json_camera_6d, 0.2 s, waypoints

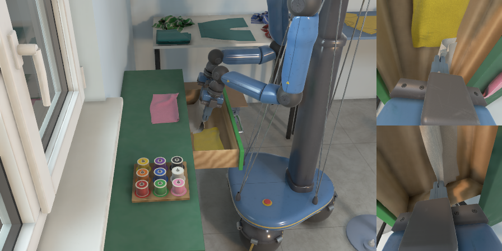R 69 -140 1993, -27 81 52, -96 -19 -20, 2. L 80 -40 1839, -27 81 52, -96 -19 -20, 2. Base. Camera 1682, 0 -83 -55
{"right": {"position": [0.069, -0.140, 1.993], "rotation": [0.062, 0.554, -0.831, -0.961, -0.192, -0.199], "gripper": 0.002}, "left": {"position": [0.080, -0.040, 1.839], "rotation": [0.064, 0.553, -0.831, -0.960, -0.194, -0.203], "gripper": 0.002}, "base": [0.000, 0.000, 0.000]}

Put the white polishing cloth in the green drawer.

{"right": {"position": [0.085, -0.134, 1.998], "rotation": [0.061, 0.556, -0.829, -0.961, -0.193, -0.200], "gripper": 0.000}, "left": {"position": [0.096, -0.034, 1.844], "rotation": [0.064, 0.552, -0.832, -0.960, -0.194, -0.203], "gripper": 0.000}, "base": [0.000, 0.000, 0.000]}
